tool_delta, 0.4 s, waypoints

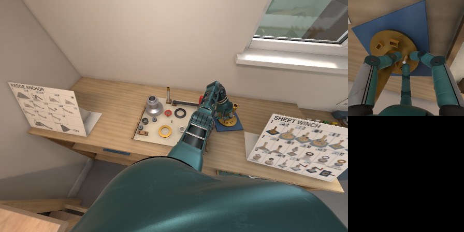R 329 654 441, 25 97 2, -73 17 67, 21, tips 0 -19 153, 16 9 153, -16 9 153. Base. Camera 705, 0 83 56, 100 0 0

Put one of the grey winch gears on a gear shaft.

R510509450500500500501t500500500i500500500m500500500 B500500500
